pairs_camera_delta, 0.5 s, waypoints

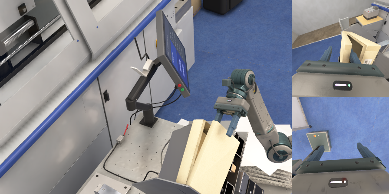R 1044 -461 2320, 10 75 65, 49 -61 62, 110. L 259 117 1571, -40 87 -29, -70 -8 71, 54. Camera 2443, -10 -75 -66

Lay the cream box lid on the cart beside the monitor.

R: position x=+0 y=+0 z=+0 rotation rx=+0.1 ry=+0.0 rz=+0.0 | L: position x=-2 y=+3 z=-1 rotation rx=+2.3 ry=+1.6 rz=+2.2 grip=-40
